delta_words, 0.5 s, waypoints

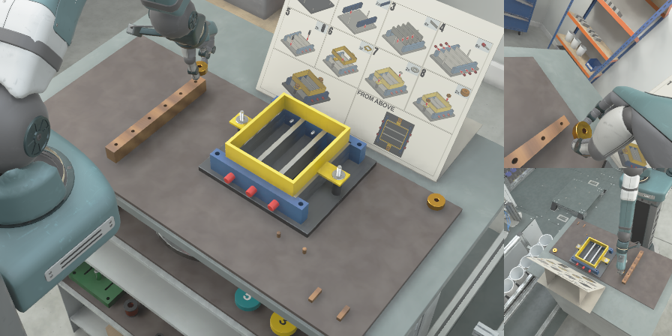R -101 973 1142, 0 100 1, 38 -1 92, 14, tips 15 25 124, 16 65 125, 6 45 63. Base. Camera 1079, 0 74 67, 100 0 0

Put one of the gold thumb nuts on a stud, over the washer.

R right 71 up 27 near 92 tipnear 1 cw 11 close 14t501513497i501489497m500500500 B500500500
